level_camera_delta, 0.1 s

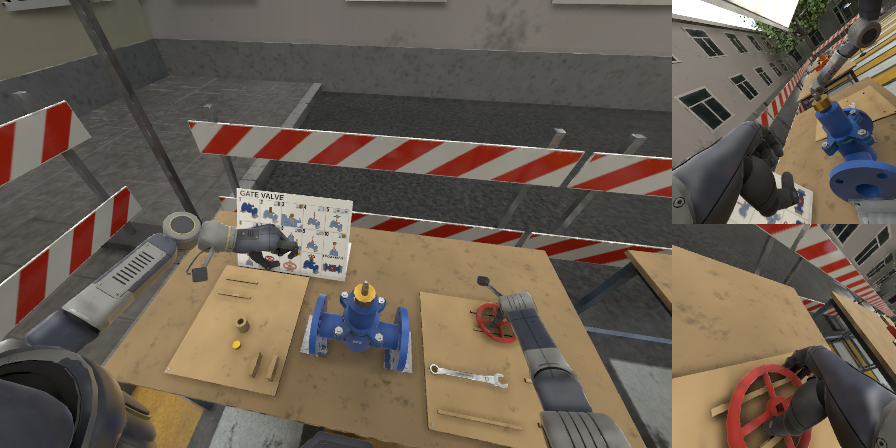R 534 795 375, 0 100 0, 85 0 52, 71, tips 15 3 125, 21 89 125, 5 90 125, -13 90 122, -27 85 109. L -125 518 390, 44 89 9, -87 45 -19, 13, tips 18 -27 107, 17 -67 107, 6 -43 74, -10 -40 66, -22 -39 59. Base. Camera 1540, 0 70 71, 100 0 0

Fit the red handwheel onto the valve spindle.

R499496500500500500485t502530498i499479499m500489499r501494500l500500500 L500500500500500500501t500500500i500500500m500500500r500500500l500500500 B500500500
